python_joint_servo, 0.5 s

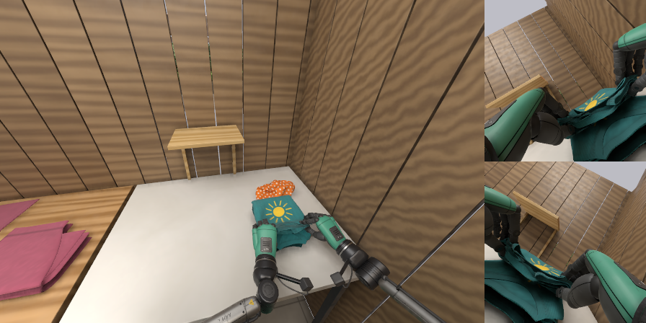R joints 20 45 -43 85 18 21 30, 560 -153 877, 63 51 -59, 51 31 81, 3, tips 15 33 125, 22 51 126, 1 51 128, -13 47 122, -28 49 110. L joints 17 11 -59 89 -75 -60 96, 518 -20 879, 81 1 -59, -59 -7 -80, 1, tips 16 -35 125, 21 -52 126, 3 -50 127, -12 -47 122, -27 -49 109. Torso joints 312. Base. Camera 118 14 1392, 85 13 -50, 15 -99 -1
right.servo_j([0.345, 0.784, -0.748, 1.491, 0.320, 0.368, 0.527])
right.gripper.move(0.003)
right.move_thumb(0.015, 0.033, 0.125)
right.move_index(0.022, 0.051, 0.126)
right.move_middle(0.001, 0.051, 0.128)
right.move_ring(-0.013, 0.047, 0.122)
right.move_little(-0.028, 0.049, 0.110)
left.servo_j([0.301, 0.197, -1.023, 1.560, -1.306, -1.042, 1.684])
left.gripper.move(0.001)
left.move_thumb(0.016, -0.035, 0.125)
left.move_index(0.021, -0.052, 0.126)
left.move_middle(0.003, -0.050, 0.127)
left.move_ring(-0.012, -0.047, 0.122)
left.move_little(-0.027, -0.049, 0.109)
torso.move(0.312)
base.move(0.000, 0.000, 0.000)

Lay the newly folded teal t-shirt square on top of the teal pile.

right.servo_j([0.361, 0.824, -0.789, 1.515, 0.314, 0.329, 0.558])
right.gripper.move(0.000)
right.move_thumb(0.020, 0.076, 0.103)
right.move_index(0.018, 0.027, 0.114)
right.move_middle(0.006, 0.036, 0.119)
right.move_ring(-0.012, 0.047, 0.122)
left.servo_j([0.287, 0.195, -1.031, 1.581, -1.254, -1.067, 1.637])
left.gripper.move(0.000)
left.move_thumb(0.021, -0.078, 0.103)
left.move_index(0.019, -0.028, 0.115)
left.move_middle(0.006, -0.036, 0.119)
